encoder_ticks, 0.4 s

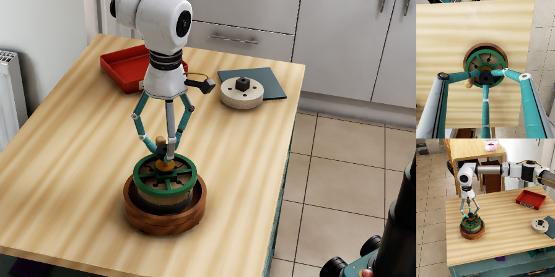R joints 82 34 -81 63 -99 90 -163, 668 -211 158, 0 0 -100, 98 19 0, 30, tips 0 -21 198, 19 11 199, -18 11 199. Torso joints 431. Base. Camera 1166 629 932, -46 -65 -60, -83 55 4
2986,2439,1123,2763,924,3075,194,30,0,-21,198,19,11,199,-18,11,199,431,0,0,2048

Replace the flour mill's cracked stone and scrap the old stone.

2982,2438,1131,2763,919,3079,450,35,0,-24,198,22,13,199,-21,13,199,431,0,0,2048
